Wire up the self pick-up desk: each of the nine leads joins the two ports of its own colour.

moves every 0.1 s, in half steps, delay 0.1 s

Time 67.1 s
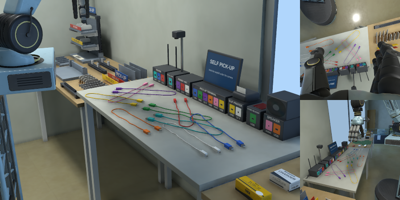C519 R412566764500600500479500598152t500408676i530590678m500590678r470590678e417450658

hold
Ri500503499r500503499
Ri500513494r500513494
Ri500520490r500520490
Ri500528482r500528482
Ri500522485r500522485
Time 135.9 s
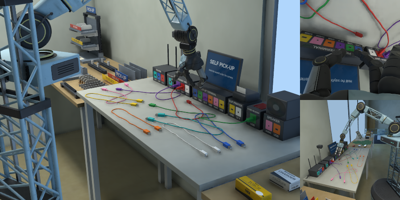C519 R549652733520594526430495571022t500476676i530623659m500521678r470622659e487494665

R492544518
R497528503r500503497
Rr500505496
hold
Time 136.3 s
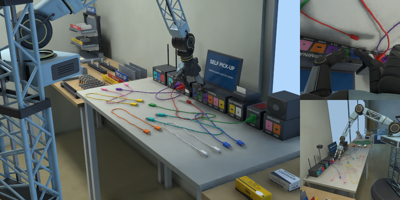C519 R548658736520594527430495571022t500476676i530623659m500521678r470622659e489498668

Rr500503497
hold
Rt500503500i500502498m500496500
Rt500505500m500495500
R500500500m500495500
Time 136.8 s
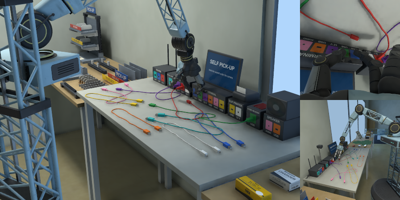C519 R548658736520594527430495571019t500477676i530622659m500520678r470625657e489498668

Rt500505500m500495500
Rt500505500m500495500
Rt500505500m500495500
Rt500505500m500495500
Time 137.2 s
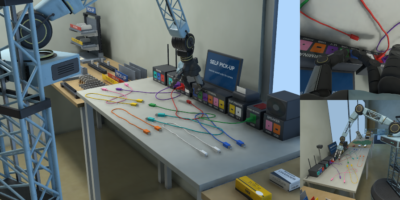C519 R548658736520594527430495571007t500483676i530621660m500514678r470625657e489498668

Rt500505500m500495500
Rt500505500m500495500
Rt500505500
Rt500507497i500502498m500488495r500497502
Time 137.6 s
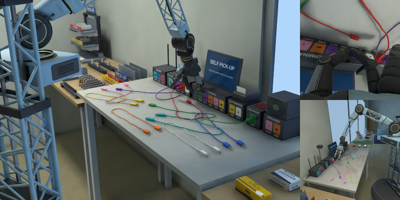C519 R548658736520594527430495571000t500488676i530621660m500509679r470625657e489498668

Rt500512495i500496503m500481491r500493506
Rt500506498i500489509m500490496r500493506
Rt500502499i500492506m500495498r500492506
Ri500498501r500492506
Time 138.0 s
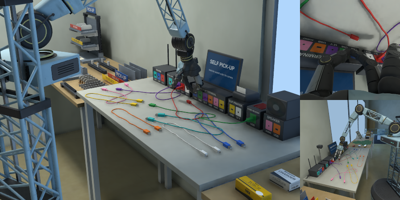C519 R548658736520594527430495571000t500489676i530612668m500508678r470618663e489498668

R500502500i500503498m500496498r500492506
R501514502t500502499i500501499r500494504
R501528504502498499500i500499500
R501538504i500500499r500499501
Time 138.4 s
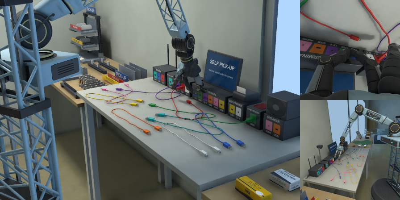C519 R548661736520594527429495570000t500488676i530612667m500508678r470609668e490500669

R503540501i500499501
R501540502i500498501r500501500
R497536499501498497500
R484524491i500498501m500496498
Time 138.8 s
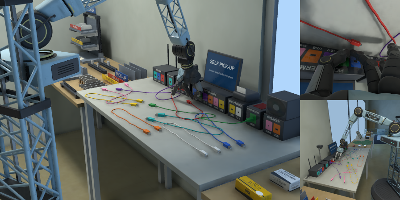C519 R548669737520594528429495570000t500488676i530610668m500508678r470611668e492506671

R472510483t500502498r500501499
R465500481t500513493i500502499m500479489r500502498
R463500480t500524486i500498501m500463476r500500499
R463500480t500530482i500493504m500455468r500495503
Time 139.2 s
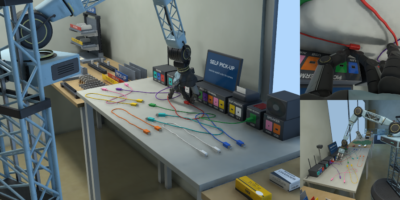C519 R543670734521593529428495570000t500489675i530611668m500507677r470611667e491505672

R465496481i500492505r500492505
R481482490i500492505r500492505
R497470497t500529483i500492504r500492505
R505462502i500494503r500492504
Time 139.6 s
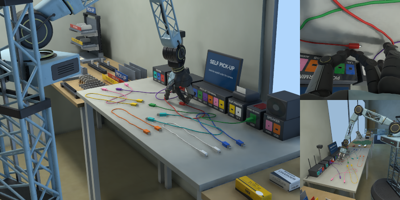C519 R538667731521593529429495570000t500491674i530600674m500506677r470603672e488499672

R506460504i500495502
R507460506t500529483r500496502
R506464504i500498501r500497501
R504476500
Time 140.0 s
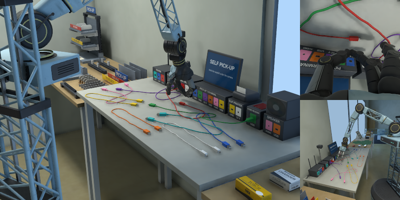C519 R539659732521594528428495570000t500491674i530595676m500506677r470597676e486494669

Rr500498501
hold
hold
R497478499496476501500t500526486i500503499m500460473r500502499e512496463
R497458497491448505500t500511494i500515492m500479488r500514492e526496422
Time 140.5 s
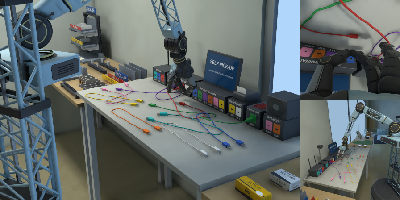C519 R539658732521594528428495569000t500491674i530594676m500506677r470595676e486493666

R500448494487426505500t500493500i500521488m500505498r500521488e540506395
R497452493485412506500t500487502i500521487m500514501r500522487e546522395
R493460492484406504500i500522485r500518487
R489466489484404502500i500522483r500511491
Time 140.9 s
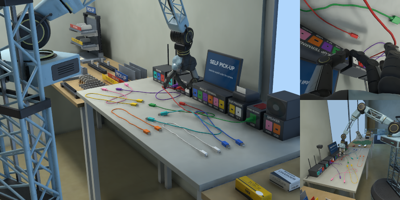C519 R538649731504597525403498524007t500484675i530608670m500514677r470617664e493495649

R486490486485404499500i500523480r500505496e536548453
R485514489484402497500i500521480r500505496e533556475
R490536491485404495500i500509491r500502498
R493544498488408490500t500499500i500499501
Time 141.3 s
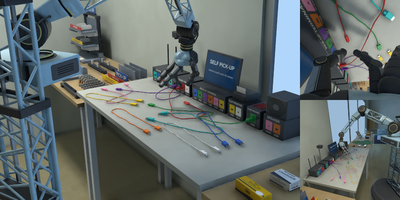C519 R535648728493599513409499459019t500478676i530630652m500520678r470625657e499504644

R494550500490426491500i500495505
R496550500493448492500i500494506r500502498
R500534500496472495500
hold
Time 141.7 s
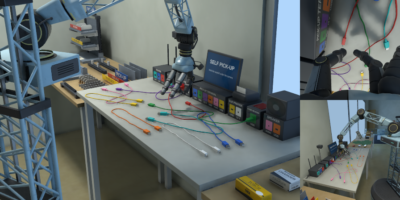C519 R535658728495600504437500422020t500477676i530626656m500520678r470623659e502512648

R500500500r500503497
hold
hold
R507476502504526505500t500504500m500497500r500502498
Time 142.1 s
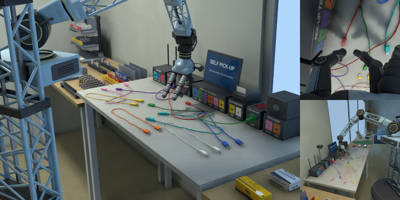C519 R534659728495600503439500421020t500477676i530625657m500520678r470622659e502512648

R512452504507554508500t500506500m500495500
R518442504510578509500m500495500
R517452506512588510500t500506500m500495500
R522462507514594510500t500506500m500495500
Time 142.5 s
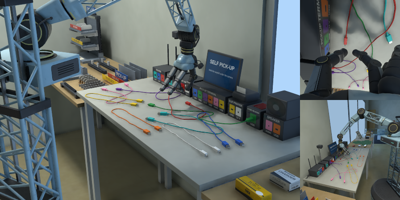C519 R537650729493599511413500451011t500482676i530625657m500516678r470622660e499505645

R526472507515594507500t500506500m500495500
R527492509517594504500t500506500m500495500
R526512512518592502500t500505500m500495500
R521530509515586499500t500504498i500499501m500494498
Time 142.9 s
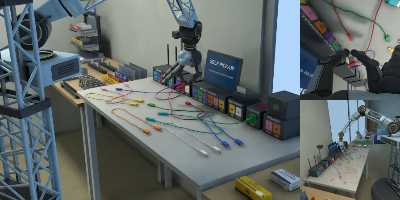C519 R542646731499597523400498507000t500488676i530625657m500511678r470621660e496499645

R513538506514580497500t500514494i500496503m500479490r500500499
R507544506511568496500t500517492i500493506m500475487r500494505
R503550501509552495500t500510496i500493506m500485493r500488509
R500542500504532494500t500503499i500492506m500495498r500488509
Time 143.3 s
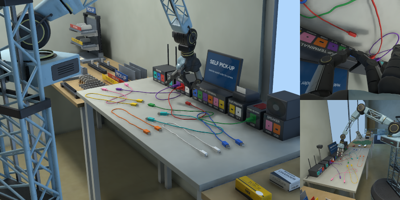C519 R546654733517594529423494563000t500491675i530620661m500508678r470616664e490496662

Rt500501499i500492506m500497499r500495503
R500504500499502498500i500492506r500504497
Ri500494504r500507495
Ri500498501r500503498
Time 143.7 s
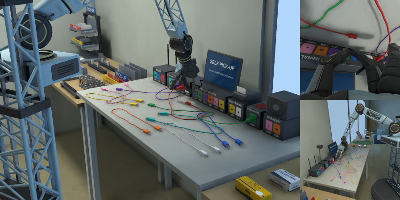C519 R546658732521594528429495571000t500490676i530611668m500509678r470610669e488496667

Ri500501499m500497498r500501499
Ri500501499r500501499
R498500501t500502499r500501499
R498500501r500499500
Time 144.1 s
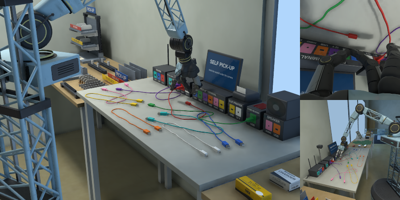C519 R546658733521594528429495570000t500490676i530610668m500510678r470612667e488496667

hold
Rr500498501
hold
hold
R500514500
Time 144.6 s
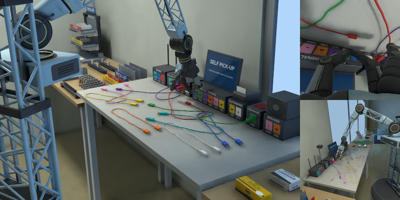C519 R546658733521594528429495570000t500490676i530610668m500510678r470610668e488496667

R502528499
R502540499t500501499
R500540500
R497540499m500497499
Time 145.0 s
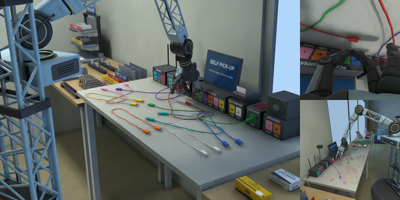C519 R546665732521594528429495570000t500489675i530610668m500510678r470610668e490501669

R495536498
R483524489
R472508483t500502499
R464498479
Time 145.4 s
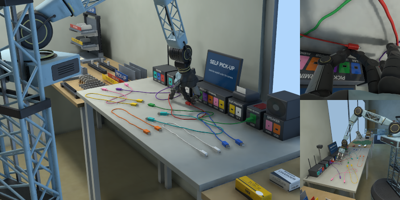C519 R543670731521594528429495570000t500489675i530610668m500510678r470610668e490504671

R466496483t500513494i500502499m500480490r500501499
R482482492t500523488i500498501m500466480r500498502
R495470498t500529483i500494504m500458471r500493504
R505460502t500530482i500492505m500457469r500492505
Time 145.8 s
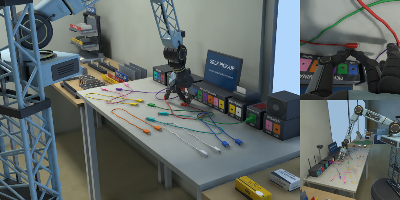C519 R539667729522594528429495570000t500492674i530608669m500508677r470609669e488499671

R506460504499500503500i500492505r500492505
R507462506i500494503r500492504
R508464504i500495502m500456470
R504478500t500529483i500496502
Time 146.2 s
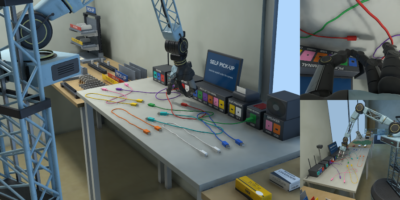C519 R540659729521594527429495570000t500492674i530599674m500508677r470598675e486494667

Ri500496502r500497501
Ri500496502
Ri500497501r500498501
R500498500
hold
